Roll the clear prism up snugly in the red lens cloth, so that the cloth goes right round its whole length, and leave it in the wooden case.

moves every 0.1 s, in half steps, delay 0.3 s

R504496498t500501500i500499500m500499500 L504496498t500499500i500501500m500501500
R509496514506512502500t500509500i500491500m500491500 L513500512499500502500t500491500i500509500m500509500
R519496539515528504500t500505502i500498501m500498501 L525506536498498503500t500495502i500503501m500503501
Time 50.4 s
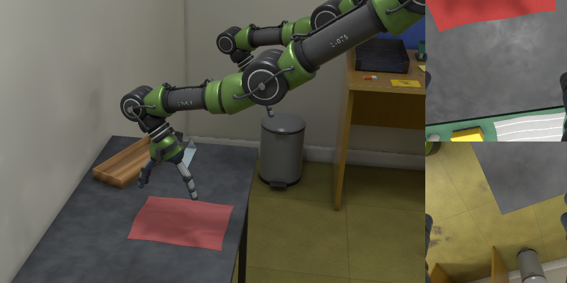C528 R533705687500600500410500544126t500425646i512574647m488574647e588619653 L474705567500600500590500456126t500575645i512426647m488426647e535619544

R531496566522548504500t500511503i500492502m500492502 L546512572495496506500t500489503i500508502m500508502
R545490583526562505500t500503499i500497499m500497499 L564516605493494510500t500497499i500504499m500504499
R555486591528572506500t500500498i500498499m500498499 L581516633492494511500t500499498i500503499m500503499
R565482591528576506500t500498497i500500498m500500498 L593514649492490514500t500501498i500501499m500501499
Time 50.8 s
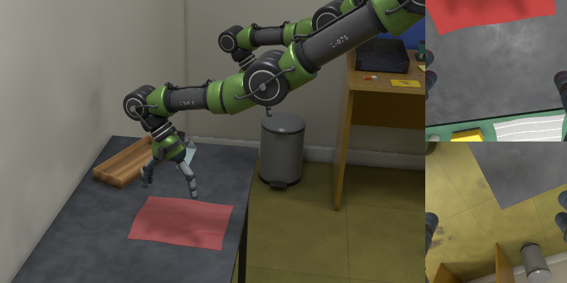C528 R535704692499600507417496555120t500432647i512569648m488569648e591621654 L477706572499600499590501457120t500568647i512431648m488431648e537620547

R573478587526578505500t500500499i500500499m500500499 L598506656496488515500t500499500i500501500m500501500
R579474579525578504500t500512503i500491502m500491502 L603500656501484516500t500488503i500510502m500510502
R583470572525578504500t500502500i500498500m500498500 L604490655505482516500t500499500i500499500m500499500
R587468565522578504500t500508501i500494501m500494501 L606480652510480517500t500493501i500505501m500505501
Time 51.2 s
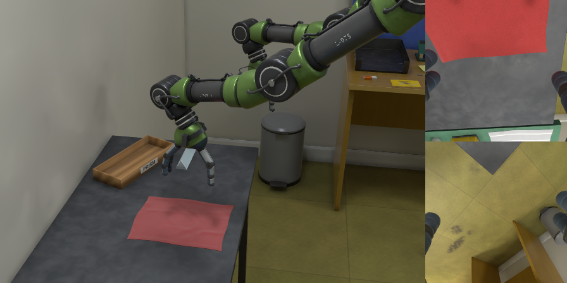C528 R545702708503598522447483583114t500434645i512565647m488565647e600628657 L491709596491599493592506461113t500566646i512435647m488435647e546622558

R593468557519580504500t500496499i500502499m500502499 L607468647514480515500t500505498i500497499m500497499
R596466549516580505500t500497499 L611458642518478513500t500497500i500504500m500504500
R599464541515580504500 L613448636521478508500t500504499i500497499m500497499
R602462534512580504500 L614438632525476506500
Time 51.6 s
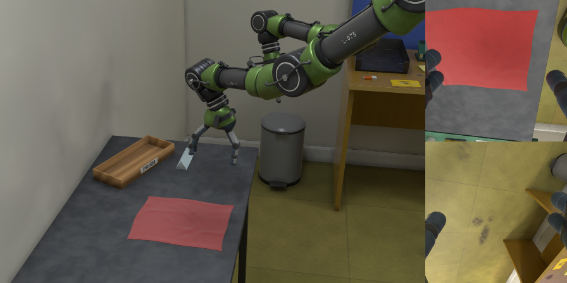C528 R559697720513594531489470595102t500440647i512560647m488560647e610633658 L508706622482598495595516472103t500560647i512440648m488440648e557625567

R604460525509580504500 L614426625529476502500
R602460516508580506500 L616418616530476500500t500502499
R601458508508582506500 L618408606531478496500
R602456501507582508500 L621398595533480492500
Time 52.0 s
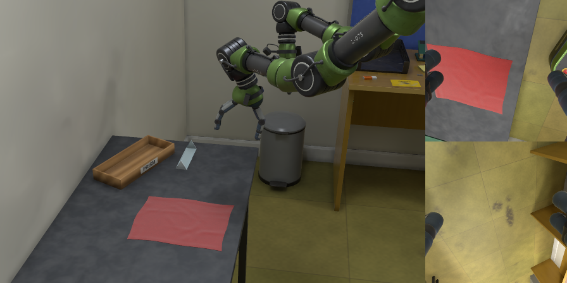C528 R576691727525593529534464587109t500436646i512562647m488562647e620638657 L526697646477597505596523488109t500563646i512438647m488438647e568628572

R599454494504582508500 L622390584534482488500
R596452485502580511500 L623382572534484485500
R593450479499580512500 L617382557533486482500
R590450473498580513500 L608388543530490483500
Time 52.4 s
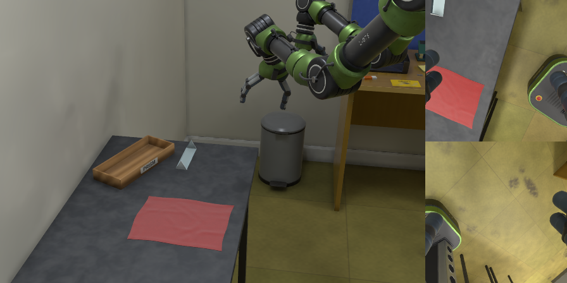C528 R593684728532593518571464560109t500436646i512563647m488563647e629643654 L546680663479596519598521504110t500564645i512437647m488437647e577631573

R585448466496580515500 L588406529526492485500
R580446460495580516500 L565428516520494487500
R575442456496578519500 L541454508
R570440453493578522500
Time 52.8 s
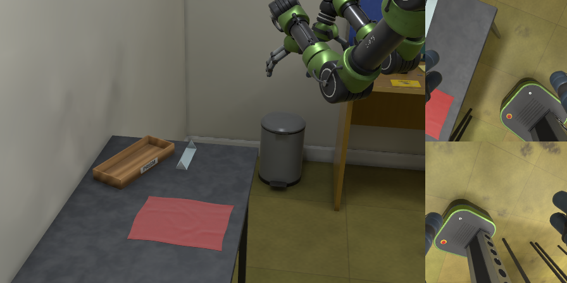C528 R608676724529596503593471521109t500436646i512563647m488563647e638646650 L565662673485593535598510514110t500564645i512437647m488437647e583633572

R564436448492578524500 L508490499
R557434443491576526500 L502496497
R549436444492570524500
R540442450493560522500
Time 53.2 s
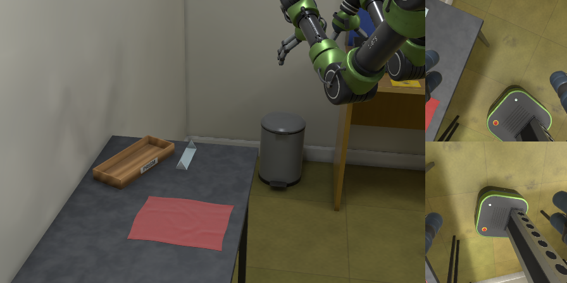C528 R620667717515598489596483477109t500436646i512563647m488563647e645649644 L570656674488591539599506516110t500564645i512437647m488437647e584633572

R526458462495542516500
R514476478497522510500
R506490489
hold
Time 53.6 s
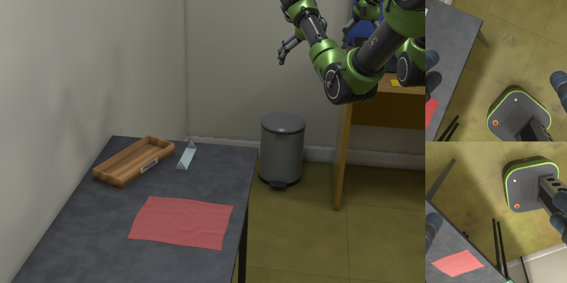C528 R627657708496599483583494444109t500436646i512563647m488563647e649651638 L570656674488591539599506516110t500564645i512437647m488437647e584633572

hold
hold
hold
hold
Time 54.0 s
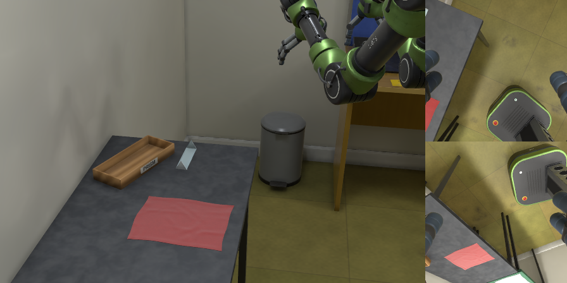C528 R627656708493598483581495442109t500436646i512563647m488563647e649651637 L570656674488591539599506516110t500564645i512437647m488437647e584633572

R502496494 L502498494
R503496492 L503496492
hold
hold
hold
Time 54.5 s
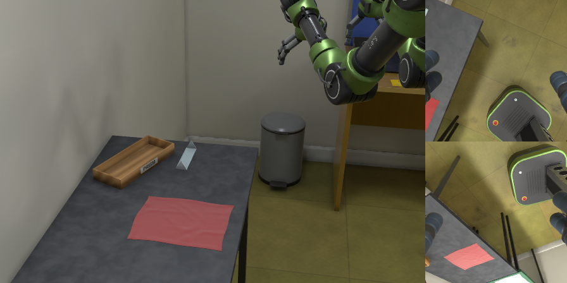C528 R627656707494598483581495442109t500436646i512563647m488563647e649651637 L570656674488591539599506516110t500564645i512437647m488437647e584633572

hold
B504499504
B512497512
B522495521
L493502502501500498500 B531493529
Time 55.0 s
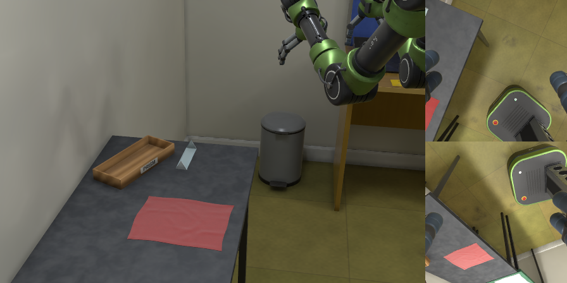C528 R627655707493598483581495442109t500436646i512563647m488563647e649651637 L570656673488591539598506516110t500564645i512437647m488437647e584634572

B539491536
B546490543
B551490548
B554490551
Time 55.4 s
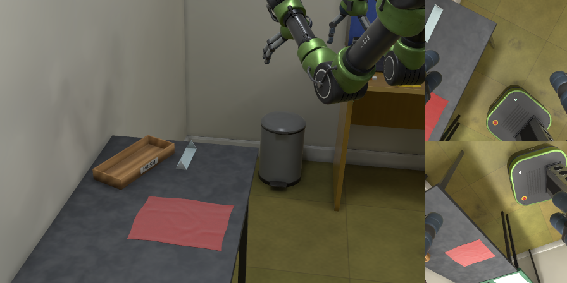C528 R605655713495598483586496449109t500436646i512563647m488563647e632651645 L551655675485591538597506524110t500564645i512437647m488437647e573634575

L500498493 B555489553
B555489553
B554489551
B551490548
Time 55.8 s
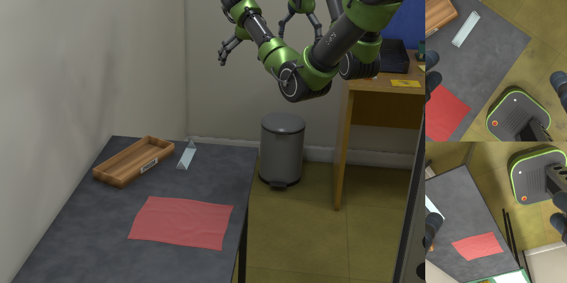C528 R563656719498598482592495462109t500436646i512563647m488563647e601651656 L515656673480591535592506538110t500564645i512437647m488437647e553634577

B546490544
B539491538
B532493531
B523495522
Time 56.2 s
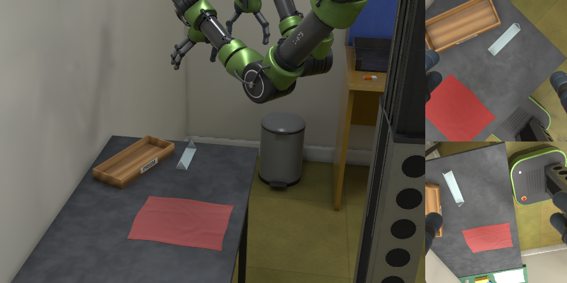C528 R522656719501598482597495476109t500436646i512563647m488563647e569651661 L481656667475591532586505551110t500564645i512437647m488437647e533634577

B514497513
hold
hold
hold
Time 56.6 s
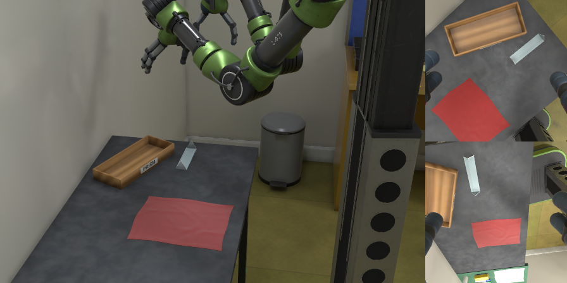C528 R502656716502598482598495483109t500436646i512563647m488563647e553651662 L465656661473591530582505557110t500564645i512437647m488437647e524634575

hold
hold
hold
hold
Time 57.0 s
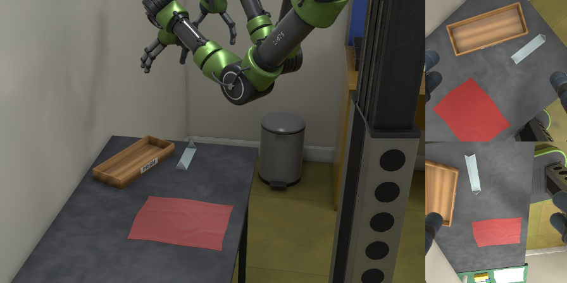C528 R503655716501598482598495483109t500436646i512563647m488563647e553651662 L467655661472591530582506557110t500564645i512437647m488437647e523634575

hold
hold
hold
hold
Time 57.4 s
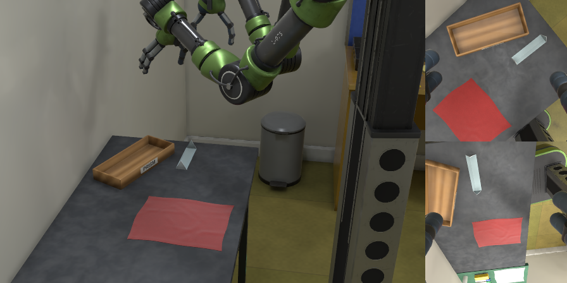C528 R502656716502598482598495483109t500436646i512563647m488563647e553651662 L465656661473591530582505557110t500564645i512437647m488437647e523634575

hold
hold
L501500498
R502504497e499506502 L502506497e499506502
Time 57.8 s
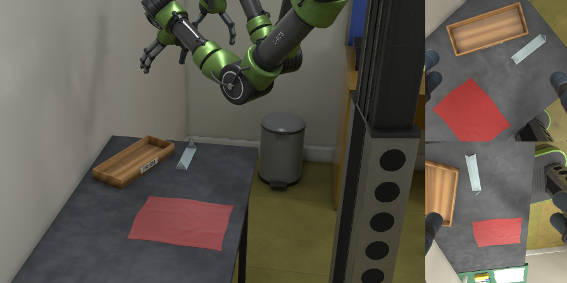C528 R503656716502598482598495483109t500436646i512563647m488563647e553651662 L466656661472591530582506557110t500564645i512437647m488437647e523634576

R504514498e499518502 L504514498e499516502
R504528498e499530502 L504528498e499530502
R504542498e499542502 L504540498e499540502
R501552498e501550498 L502552497e500548500
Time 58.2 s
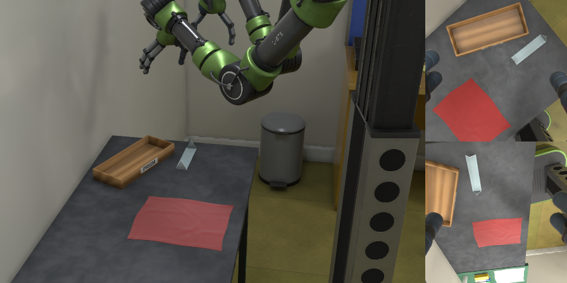C528 R503657716502598482598495483109t500436646i512563647m488563647e553652662 L466657661473591530582506557110t500564645i512437647m488437647e523635575

R502564497e502554494 L502564497e501554498
R502560497e502554497 L502560497e500554500
R502556497e501554498 L502556497e500554500
R501550498e499552502 L502550497e499552502
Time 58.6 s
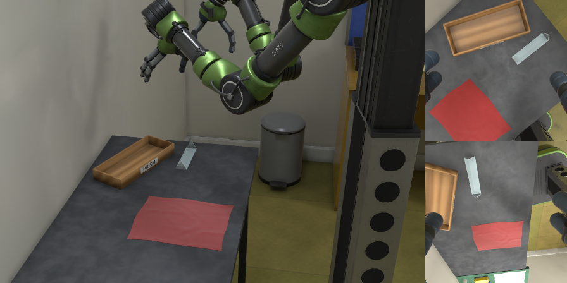C528 R503665716502598482598495483109t500436646i512563647m488563647e553659662 L466665661473591530582506557110t500564645i512437647m488437647e523642575

R501552498e499552502 L501552498e499552502
R501552498e499554502 L501552498e499552502
R502550497e499554502 L501552498e499552502
R502552497e499554502 L502552497e499552502
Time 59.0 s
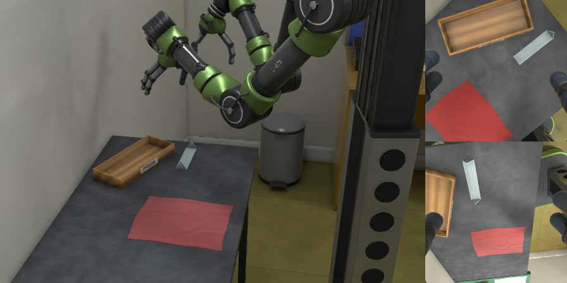C528 R503675716502598482598495483109t500436646i512563647m488563647e554668661 L466675661472591530582506557110t500564645i512437647m488437647e524652575

R502552497e500554500 L502552497e499552502
R504552498e499554502 L504550498e499552502
R503550500e499554502 L504550498e499552502
R503550500e499552502 L503552500e499552502
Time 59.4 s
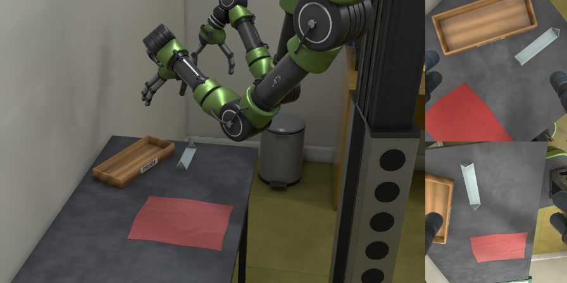C528 R503684716502598482598495483109t500436646i512563647m488563647e554678661 L466684661473591530582506557110t500564645i512437647m488437647e524661575

R501550498e499552502 L501552498e499550502
R502550497e499552502 L501552498e499550502
R502552497e500552500 L502550497e499552502
R502550497e499552502 L502550497e499552502
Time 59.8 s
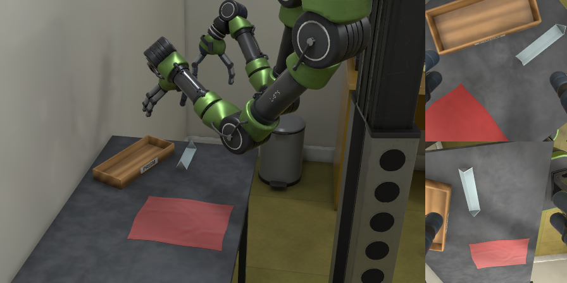C528 R503693716502598482598495483109t500436646i512563647m488563647e554687661 L466693661473591530582506557110t500564645i512437647m488437647e524670575

R501550498e499552502 L502550497e499552502
R501548498e498552503 L501550498e499550502
R501546498e498552503 L501546498e498550503
R501540498e495552506 L501540498e496548505
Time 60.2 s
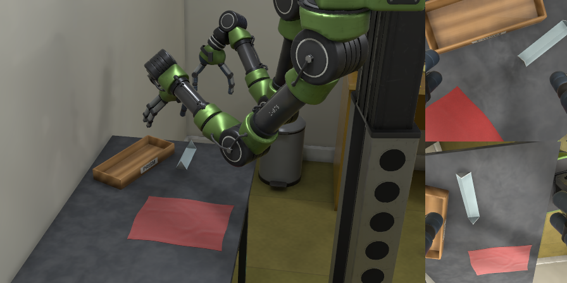C528 R503702716502598482598495483109t500436646i512563647m488563647e554695661 L466702661473591530582506557110t500564645i512437647m488437647e524678575

R502530497e496542509 L502528497e496540505
L502516497
hold
hold
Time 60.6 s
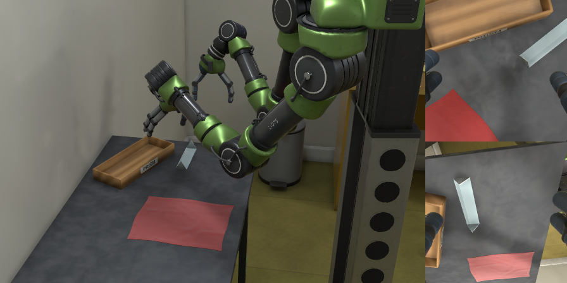C528 R503709716502598482598495483109t500436646i512563647m488563647e553704662 L466709661473591530582506557110t500564645i512437647m488437647e523687575

hold
R502522497 L500522497
R499546494500502500500 L497544498500502500500
R499576492500504500500 L494574495
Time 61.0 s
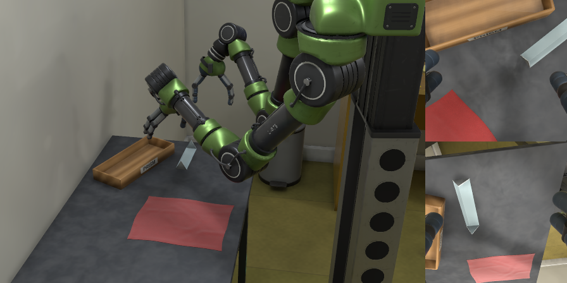C528 R503710716502598482598495483109t500436646i512563647m488563647e553705662 L466710661472591530582506557110t500564645i512437647m488437647e523688575

R497594490 L490594493500504500500
R498604489501504498500 L490604490500504500500
R497604488501504498500 L492602491502504501500
R498588489 L493586492502504501500
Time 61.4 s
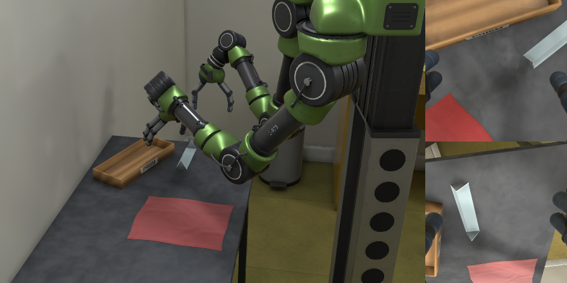C528 R502720715502598481598495481109t500436646i512563647m488563647e556706657 L465720661473591530582506556110t500564645i512437647m488437647e524689574

R499566492502504501500 L495566494
R501538496 L498538496
hold
hold
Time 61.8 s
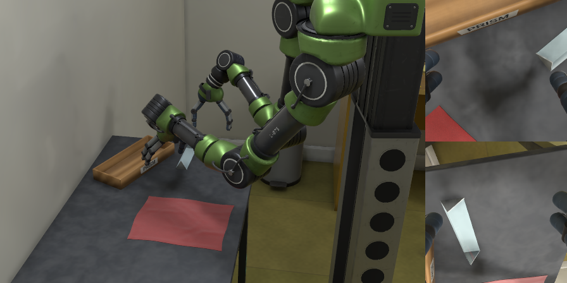C528 R501736714502598481598494480109t500436646i512563647m488563647e560707650 L463736660474591531584505554110t500564645i512437647m488437647e525690572

hold
hold
hold
hold
R498498499 L501498498
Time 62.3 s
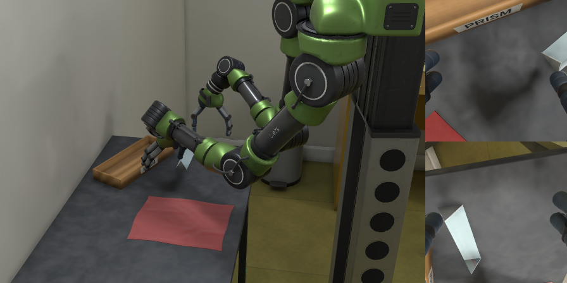C528 R501738713501598482598495479109t500436646i512563647m488563647e560707649 L463738660474591531584505554110t500564645i512437647m488437647e525691572

L500498500
hold
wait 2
R504520495500498500500 L502522497
R502540494 L504544495
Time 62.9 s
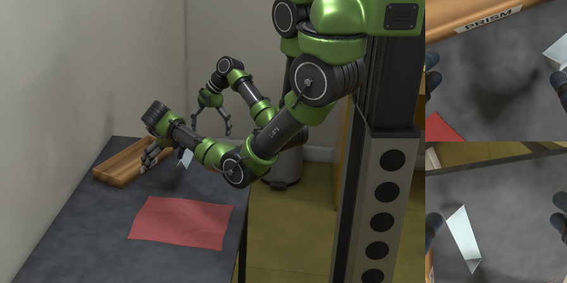C528 R501738713501598482598495479109t500436646i512563647m488563647e560707649 L463738660474591531584505554110t500564645i512437647m488437647e524690572

R502558491 L505560496
R500560493 L506560499
R501548486 L505546506
R500530480 L506530515
R498512476 L507512520
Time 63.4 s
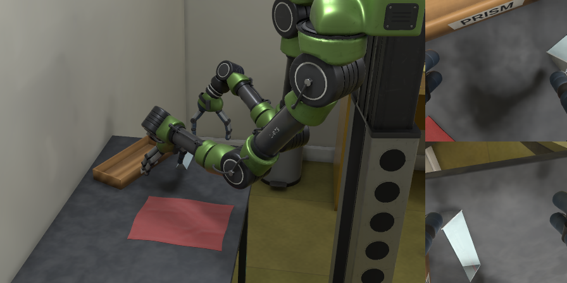C528 R501745713502598482598495480109t500436646i512563647m488563647e561707647 L463745660474591531584505554110t500564645i512437647m488437647e525691572

R496504475 L506504522
L504498515
R500496487 L503494510
R500482490 L504482505
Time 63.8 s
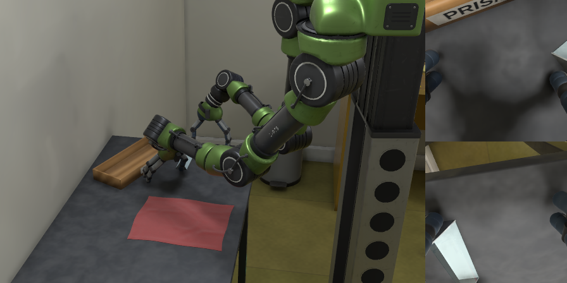C528 R501750710502598482598495480109t500436646i512563647m488563647e563707644 L464750662474591531584505554110t500564645i512437647m488437647e524689574

R500464493 L502462504t500507499
R500442493 L502440504t500509499
R502426494 L503424502t500510498
R500426493 L503424502t500511498
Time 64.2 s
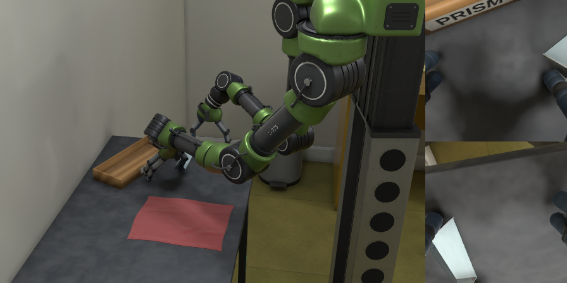C528 R500749709501598482597495478110t500436645i512563647m488563647e564707644 L464749663474591531584506554103t500558647i512437647m488437647e524689575

R500436493 L503432502t500512497
R502458491 L502454504t500513497
Lt500513496
R502490491 Lt500513496
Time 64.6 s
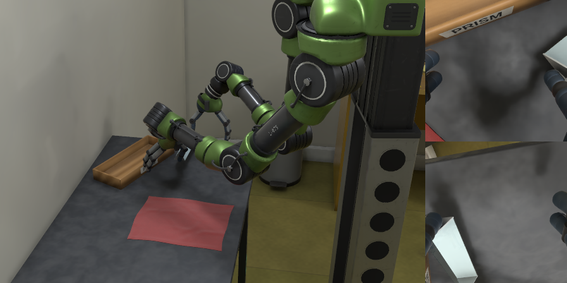C528 R500738709501599483597495478110t500436645i512563647m488563647e562707646 L464739663474591531584506554105t500559647i512437647m488437647e524689574

Lt500514496
Lt500514496
Lt500514496
R498500486497490500500 L508494493503494500500t500513495
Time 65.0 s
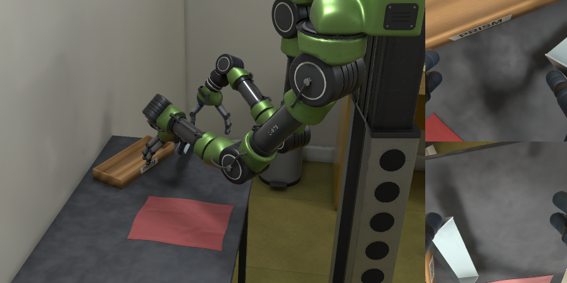C528 R500734709501598483597495477110t500435645i512563647m488563647e562707647 L464735663474591531584506553107t500561646i512437647m488437647e524689575

R493500472497482500500 L515494474503488500500t500513495
R485500456499470502500 L524496448503478500500t500513495
R480500440500460500500 L533496422503470500500
R475500426498454499500t500502501 L541496405503464500500
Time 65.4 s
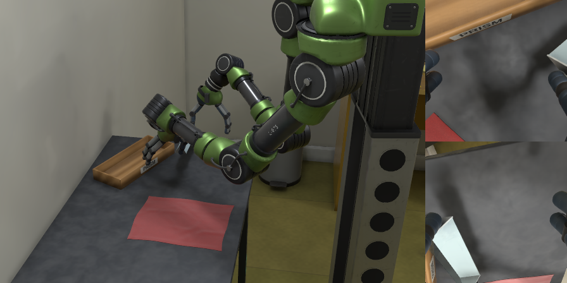C528 R500734709501598482597495478110t500435645i512563647m488563647e562707647 L464735662474592530584506554110t500564645i512437647m488437647e525690573

R472502417497450500500 L545496396503460500500
R469502412497448500500 L548496396504458501500
R467504410497446500500 L548496396504456501500t500510498
R467504408497446500500 L548496399504456501500
